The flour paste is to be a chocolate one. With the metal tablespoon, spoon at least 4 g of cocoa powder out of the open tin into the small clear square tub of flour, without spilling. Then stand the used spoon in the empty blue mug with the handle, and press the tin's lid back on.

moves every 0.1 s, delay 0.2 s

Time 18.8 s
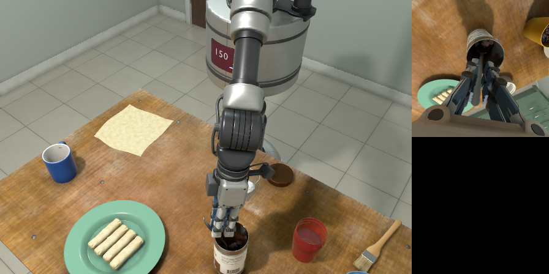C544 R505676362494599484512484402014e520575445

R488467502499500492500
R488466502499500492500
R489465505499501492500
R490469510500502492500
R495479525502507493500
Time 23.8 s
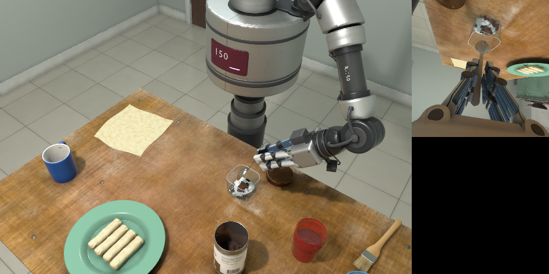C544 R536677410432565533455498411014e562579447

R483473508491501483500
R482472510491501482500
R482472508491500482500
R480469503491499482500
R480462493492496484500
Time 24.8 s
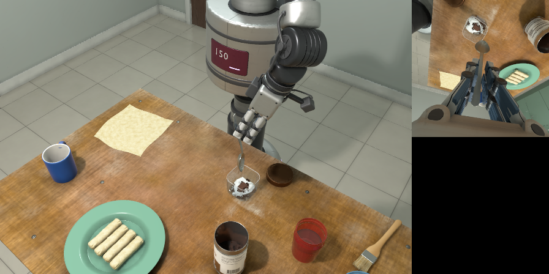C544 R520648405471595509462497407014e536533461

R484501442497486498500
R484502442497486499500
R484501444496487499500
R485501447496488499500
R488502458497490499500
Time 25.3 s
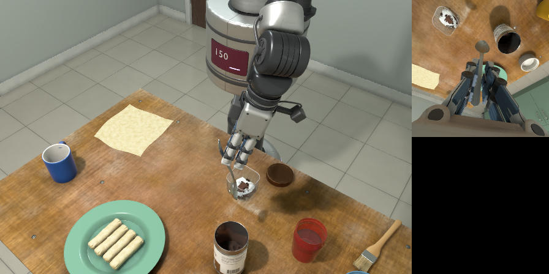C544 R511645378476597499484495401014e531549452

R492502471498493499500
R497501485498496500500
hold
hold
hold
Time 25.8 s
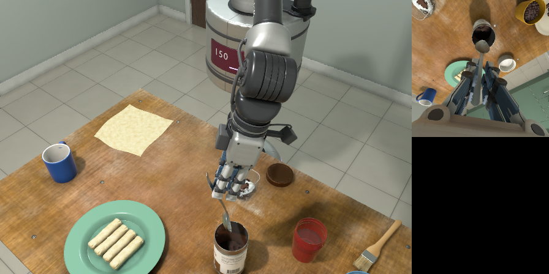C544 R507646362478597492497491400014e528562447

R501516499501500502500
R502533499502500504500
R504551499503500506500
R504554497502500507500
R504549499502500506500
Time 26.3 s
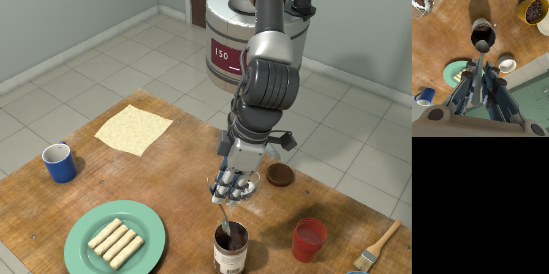C544 R507654362474596493497492400014e530571444

R503537498501500504500
R503528499
R502523499500500501500
R502520499
R502518499
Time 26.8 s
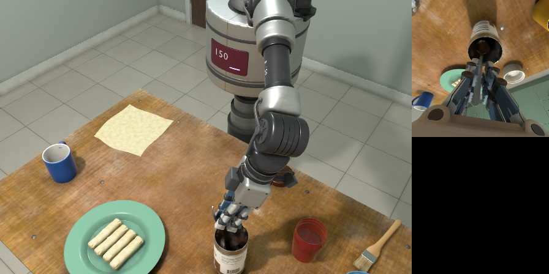C544 R509674362467594496497495400014e533591443

R501513499499499497500
R500508499498500493500
R499502500497500490500
R500501501496500489500
R500499501496500489500
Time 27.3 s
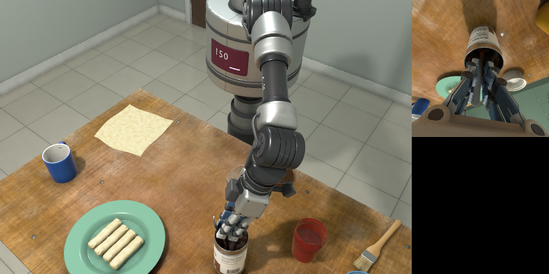C544 R510680361472596495497493400014e531594443

R499498501496500488500
R494496501495500486500
R489492503495500485500
R486486504495500485500
R485481505495500486500
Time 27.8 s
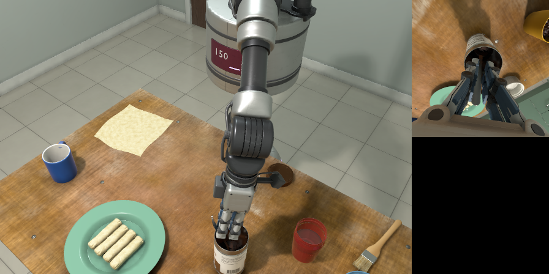C544 R508680362493599487495487401014e522580444

R486476505496500488500
R486471505497500490500
R487466504497500492500
R487464504497500492500
R488464505498500492500
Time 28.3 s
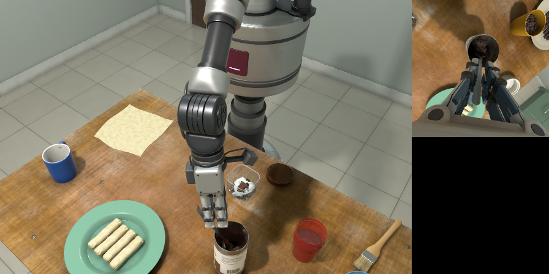C544 R501668364513597480492481402014e512568448

R489466508498500492500
R493475520500502493500
R498486533502504493500
R502496544504506493500
R504502548505506494500
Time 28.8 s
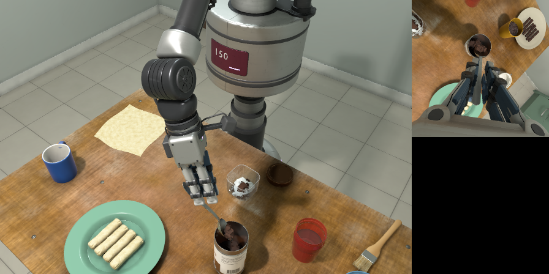C544 R497653368525594477488479403014e506558453

R506506549506506496500
R509508548507505497500
R511510546507505500500
R512512545507505503500
R514514543507505505500
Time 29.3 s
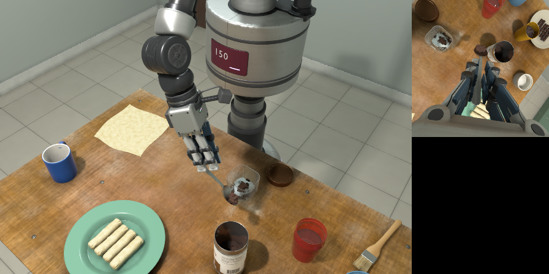C544 R499655393531593482476489404014e505540463

R516515541507504507500
R517516539507504508500
R517516537507504508500
R514513530506503506500
R509510521504502504500
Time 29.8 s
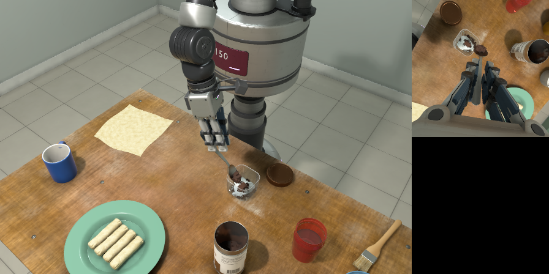C544 R507662414519598490469496405014e512532466

R504505511
R502502504
hold
hold
hold
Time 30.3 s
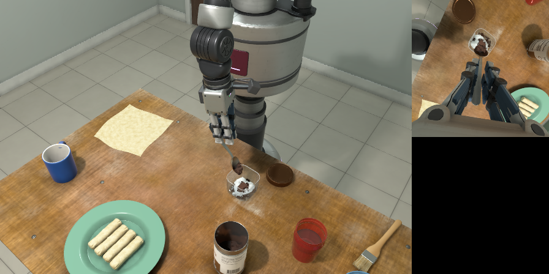C544 R510665422514599494467499406014e514532466

hold
R509504497503500507500
R518508494505500514500
R526511491506500518500
R527511491505500518500
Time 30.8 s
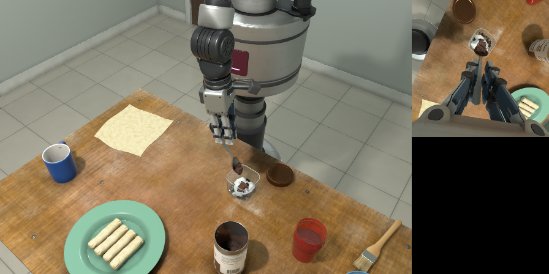C544 R512666421509600496467500406014e519533464

R524509491505500518500
R522506492506500518500
R521504492506500518500
R520504493506500518500
R519504494505500518500
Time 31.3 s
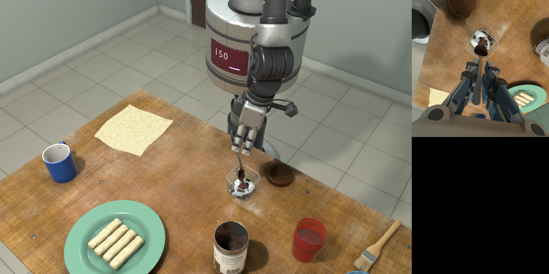C544 R524671417478597507467499406014e539540456

R518505494505500518500
R518507494506500518500
R517509494506500518500
R515509495505500516500
R512507497504500512500
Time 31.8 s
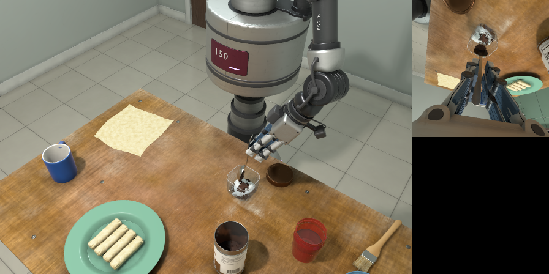C544 R532673414452586515468498405014e553551452

R507504498502500507500
hold
hold
hold
hold
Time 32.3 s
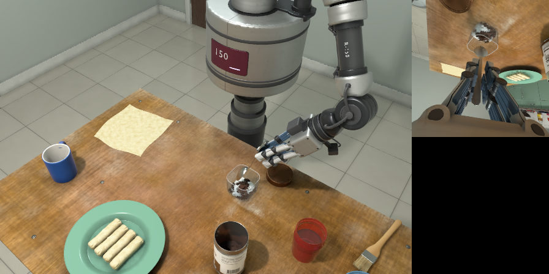C544 R537676412437575520468498405014e562564450

hold
hold
hold
hold
R493490502498500493500
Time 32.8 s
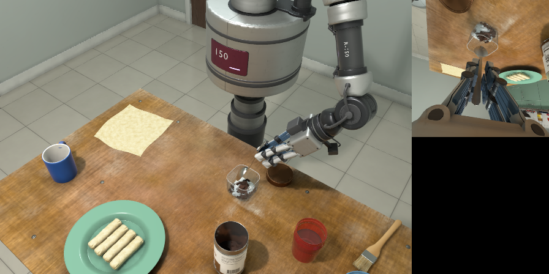C544 R537676412437575520468498405014e561564450

R486480505495500486500
R481472506493500481500
R480473507494501480500
R480473504494500480500
R479470500494499481500
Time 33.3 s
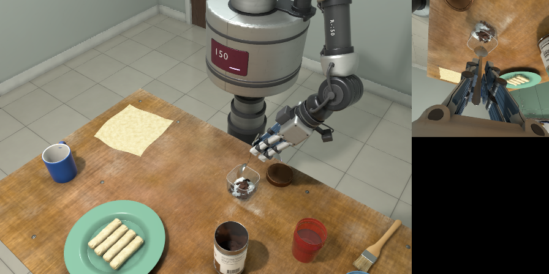C544 R532668414453587514468497405014e550545455

R478462491494498483500
R479456479495496486500
R480460465496494489500
R481469456496492491500
R481484449497491494500
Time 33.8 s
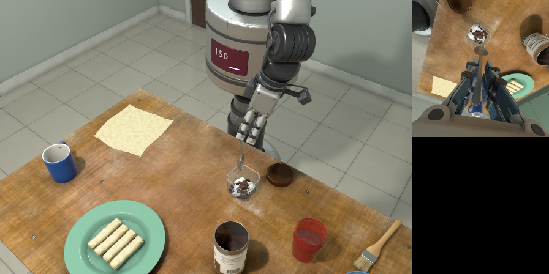C544 R521650410480598503471497404014e534529465

R483495445497491497500
R484501442497491498500
R484501442496491498500
R484501444496491498500
R485502447496491499500
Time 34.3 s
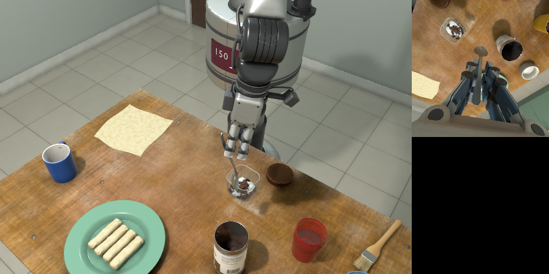C544 R513644383489599497485495401014e527542455

R489502457497493500500
R492501470498495500500
R496500485
hold
R500500499
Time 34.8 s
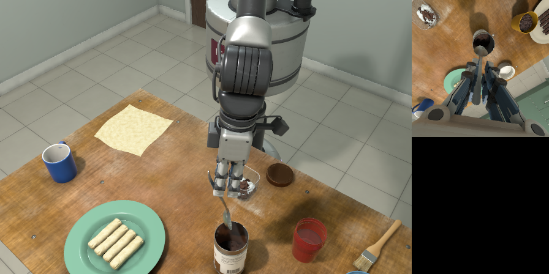C544 R507645363492599492496492400014e523563447

hold
hold
R502515500500500501500
R503531499501500503500
R504548499502500505500
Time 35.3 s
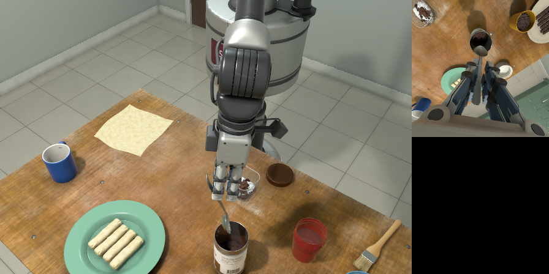C544 R507645362492599492497491400014e523563447

R504551498502500506500
R504547499501500506500
R503537499500500505500
R503526499500500503500
R502521499
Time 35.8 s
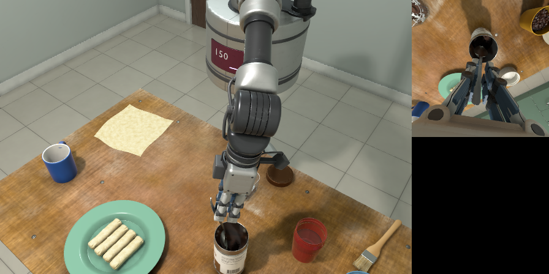C544 R509667362483598494497494400014e527581443

R502518499
R502518499500500499500
R501513500499500496500
R499507500497500492500
R497502501496500490500
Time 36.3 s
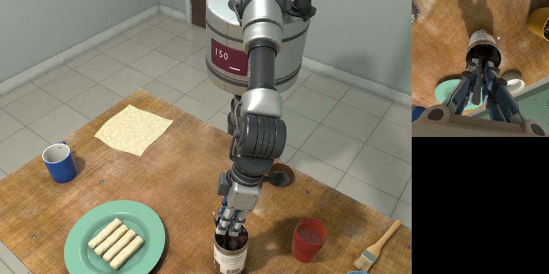C544 R510677361482598494497494400014e528590443

R497500501496500488500
R498500501496500488500
R496498500495500487500
R495497502496500487500
R494494502496500487500
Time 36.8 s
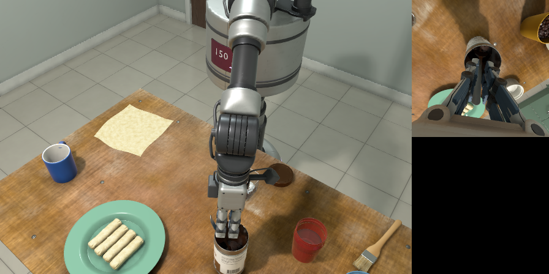C544 R509679361500599488495488401014e520582444

R493493503496500488500
R491490503495500487500
R488487505495500487500
R485484506496500486500
R483480506496500487500
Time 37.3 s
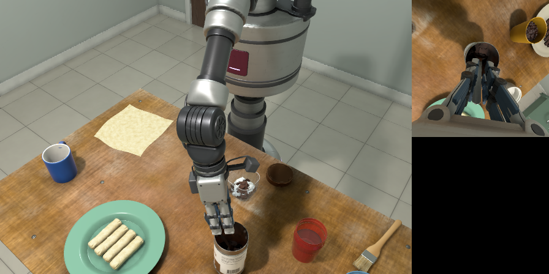C544 R506676363519596481493482402014e513578446

R483475505496500488500
R486468505497500492500
R490464505
R493462506500500498500
R494466511501501498500
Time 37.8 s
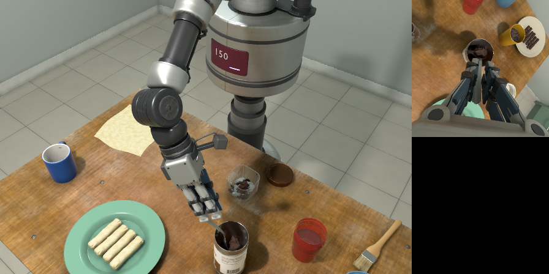C544 R497663365538589474488477403014e502570451

R497477524502502497500
R501491537504504496500
R505502546505505495500
R505504546506505495500
R506506546506505496500
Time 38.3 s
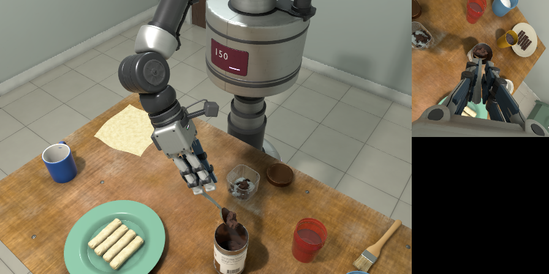C544 R496652377542588475483481403014e500553458

R508508545506505498500
R510510544506504501500
R512512542507503503500
R514514540507503505500
R516516539507504507500
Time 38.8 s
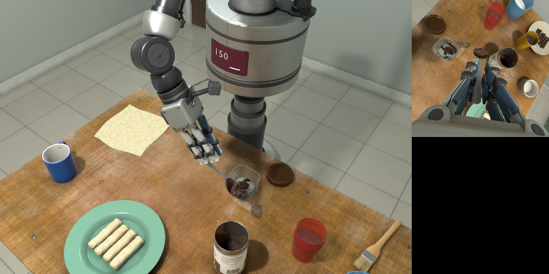C544 R500655399542588480474490404014e501541465

R517515537506503508500
R516515535506503508500
R513512528505502506500
R509509520504502504500
R505504510
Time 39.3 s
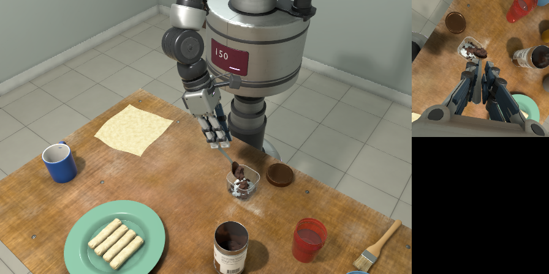C544 R508663418530594487469497405014e507533467

R502502504
hold
hold
hold
hold
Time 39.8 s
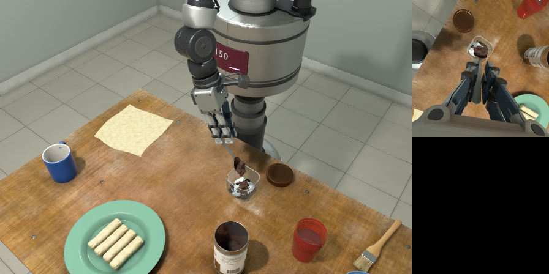C544 R509665421528595489468498405014e508533467

R501501500501500501500
R508503498503500507500
R516506495505500514500
R524509492506500518500
R526510492506500519500
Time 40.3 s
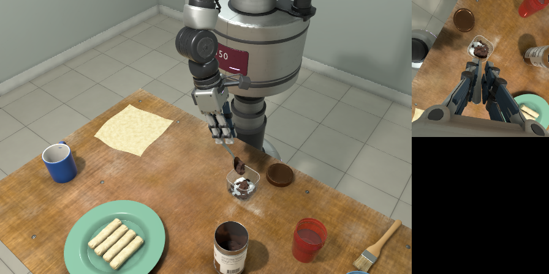C544 R510665421525596491468499405014e510533466

R525510492506500519500
R523507492506500519500
R522505493506500519500
R521503493506500520500
R520504493506500520500
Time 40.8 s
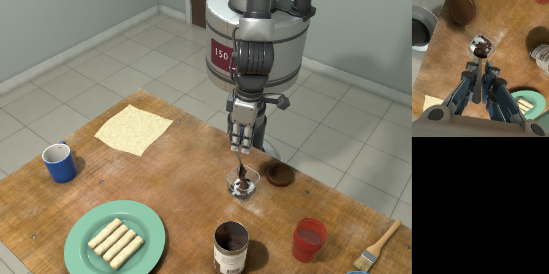C544 R523670417490599502469499405014e534537458

R520505493505500520500
R519507493505500519500
R519508494505500519500
R516509495505500517500
R513508497504500514500
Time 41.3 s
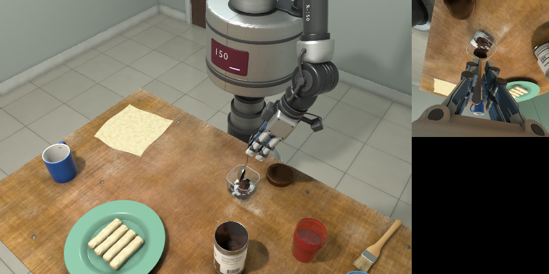C544 R533673414458590512470498405014e552550453

R508505498
R503502499501500503500
R500500500500500500500
hold
hold
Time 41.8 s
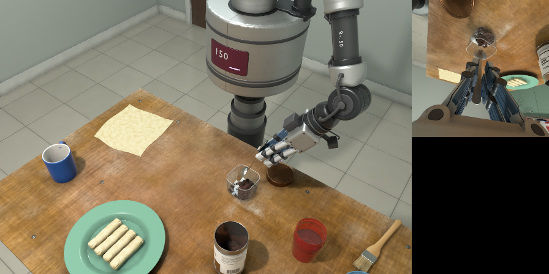C544 R538675412444581516470498405014e559558451

hold
R492489502498500493500
R485479504496500486500
R479472506494500481500
R478474507494501480500
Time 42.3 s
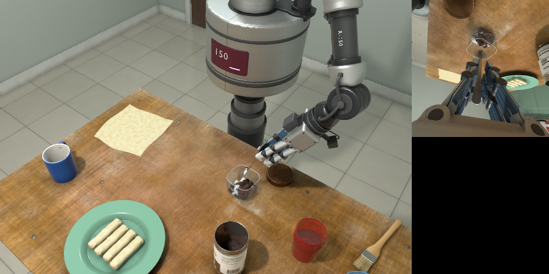C544 R537675413446583515470498405014e558556451

R477474506494502481500
R474474506494505482500
R470474507494510485500
R467475507495515488500
R464477508495518491500
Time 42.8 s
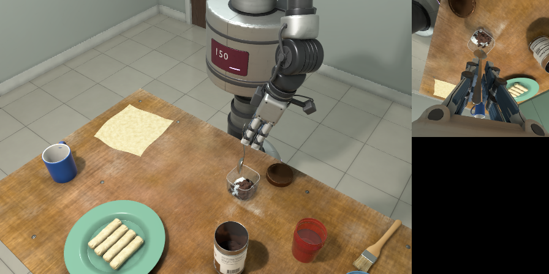C544 R524660416479598505465498406014e535530463

R461480509495519492500
R454484511495519494500
R447489512496519495500
R443496512496518497500
R441499512496517498500
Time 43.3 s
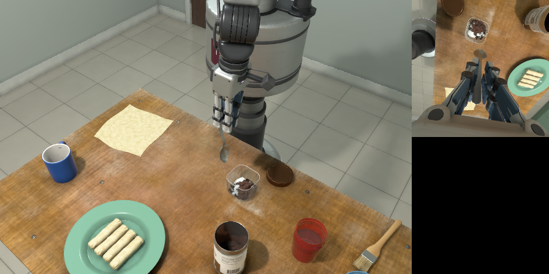C544 R504650421495600500438497422014e519523473

R440501513496516499500
R440501514496517499500
R441501513496517500500
R441500513496517500500
R441501513496517500500
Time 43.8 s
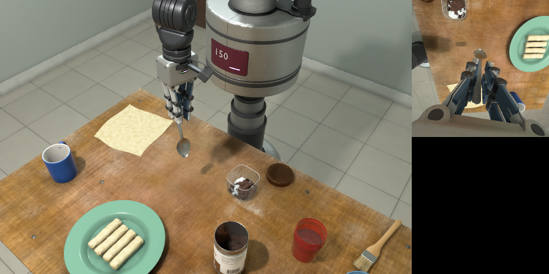C544 R475650427499600494417495444014e502524479

R441501513496517499500
R442501512496517499500
R443501512496517499500
R442501512496517499500
R443502512496517499500
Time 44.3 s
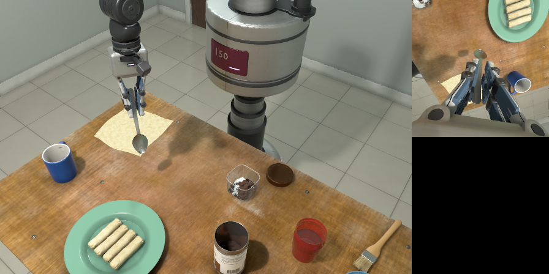C544 R446650433498599487405494471014e487530484

R443502511495517499500
R444502511495517500500
R444501511496517500500
R444501511496518499500
R445502511496517499500
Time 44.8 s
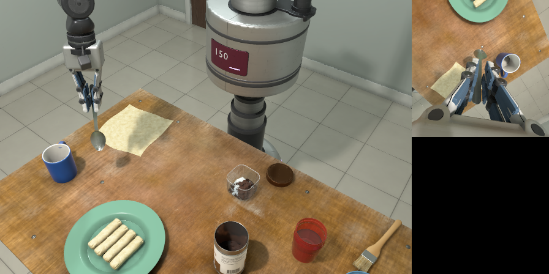C544 R417651439496598481400495500014e473540489

R449502510496516499500
R460501507497513500500
R473500504497509500500
R487500502
hold
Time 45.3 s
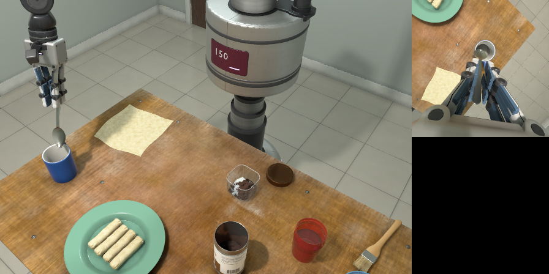C544 R395652444493597477403499525014e464552493

hold
hold
hold
R500514498
R500528496500501500500
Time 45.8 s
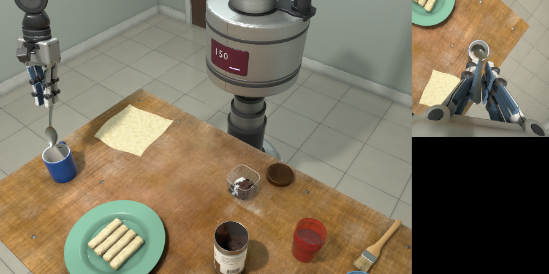C544 R391652444492597476404499528014e462554494

R501543495
R500545494500501501500
R501539496
R501530497499500501500
R499522498498500501500
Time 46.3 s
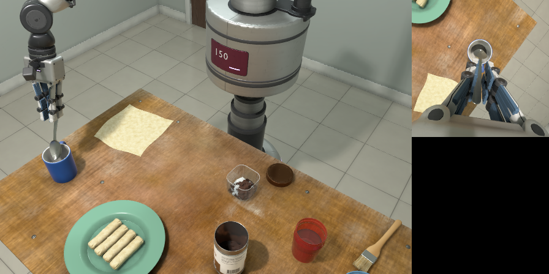C544 R391668442491597476404498529014e460566491

R499521498498500501500
R499518498498500501500
R500516498
R500509499
hold
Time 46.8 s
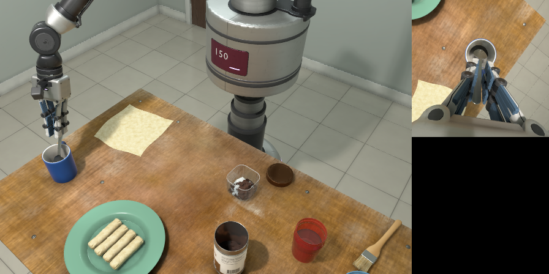C544 R391679441490596474404498529014e458573490

hold
hold
R500499500499500500521
hold
hold
hold
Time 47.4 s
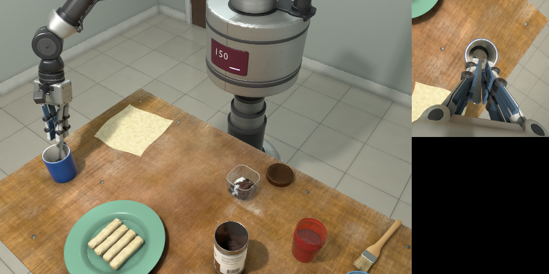C544 R391681441490596473404498529015e458573490

hold
hold
R500492500
R501477500
R506462499500499500540
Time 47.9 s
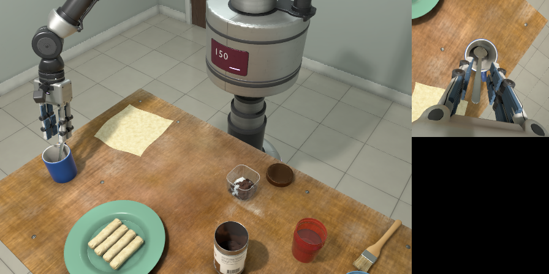C544 R391681441490596473404498529035e458573490

R516454498499497500540
R532462497497495499540
R547478497496492499540
R558492497495490498540
R560496496494489498540
